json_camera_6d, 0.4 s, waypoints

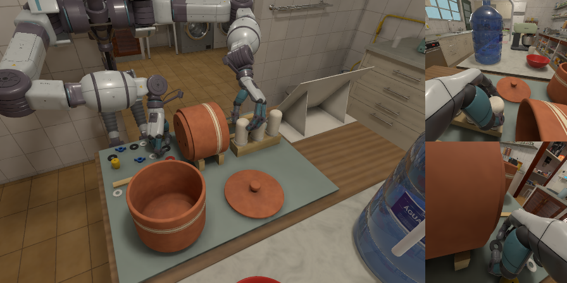R -194 31 958, 16 78 61, -20 63 -75, 15, tips 24 32 134, 26 81 135, 9 55 80. L 112 -70 870, -34 92 21, -79 -40 46, 41, tips 21 -28 153, 29 -89 155, 5 -90 154. Base. Camera 656, 2 -77 -64
{"right": {"position": [-0.194, 0.031, 0.958], "rotation": [0.967, 0.005, -0.253, -0.200, 0.628, -0.752], "gripper": 0.015, "thumb": [0.024, 0.032, 0.134], "index": [0.026, 0.081, 0.135], "middle": [0.009, 0.055, 0.080]}, "left": {"position": [0.112, -0.070, 0.870], "rotation": [-0.508, 0.005, -0.861, -0.790, -0.401, 0.464], "gripper": 0.041, "thumb": [0.021, -0.028, 0.153], "index": [0.029, -0.089, 0.155], "middle": [0.005, -0.090, 0.154]}, "base": [0.000, 0.000, 0.000]}

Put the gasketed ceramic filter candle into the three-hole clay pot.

{"right": {"position": [-0.194, 0.010, 0.939], "rotation": [0.968, 0.005, -0.252, -0.200, 0.629, -0.752], "gripper": 0.000, "thumb": [0.024, 0.035, 0.132], "index": [0.026, 0.077, 0.134], "middle": [0.009, 0.055, 0.080]}, "left": {"position": [0.113, -0.101, 0.843], "rotation": [-0.507, 0.006, -0.862, -0.790, -0.403, 0.462], "gripper": 0.027, "thumb": [0.024, -0.053, 0.146], "index": [0.030, -0.072, 0.151], "middle": [0.006, -0.080, 0.152]}, "base": [0.000, 0.000, 0.000]}
